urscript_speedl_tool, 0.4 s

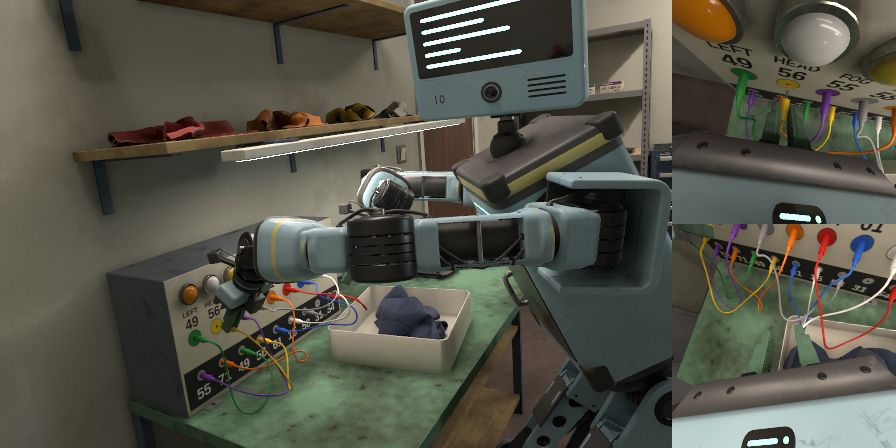R -10 346 1061, -58 82 3, 6 0 100, 30. L -265 389 949, -47 82 32, 56 0 83, 11. Base. Camera 560, -2 20 98, 99 10 0

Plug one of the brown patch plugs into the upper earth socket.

speedl(in_tool([0.000, 0.000, 0.000, 0.00, 0.00, 0.00]), a=5) # right
rq_move(186) # right
speedl(in_tool([0.017, 0.000, 0.013, 0.00, 0.00, 0.00]), a=5) # left
rq_move(255) # left
set_base([0.000, 0.000, 0.000])
